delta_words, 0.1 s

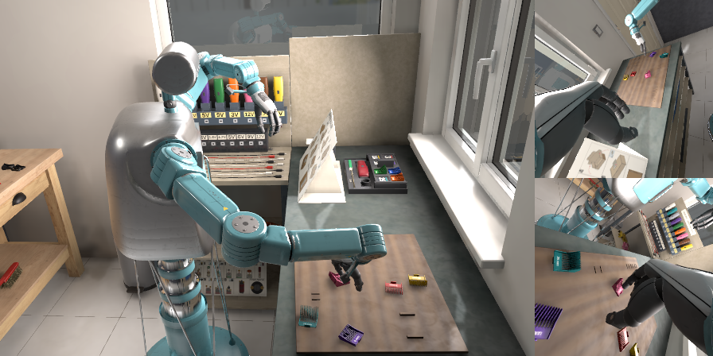R 178 755 926, 23 96 14, -50 -1 87, 37, tips 15 11 125, 15 82 126, 6 44 74. L -28 525 1466, 0 100 0, -72 0 70, 30, tips 15 -24 125, 21 -69 125, 4 -69 125. Base. Camera 878, -2 44 90, 100 5 0

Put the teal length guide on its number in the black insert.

R left 44 down 2 tipaway 1 ccw 22 tipright 1 close 1t500500500i500500500m500500499 L right 0 open 1t500501500i500501500m500500500
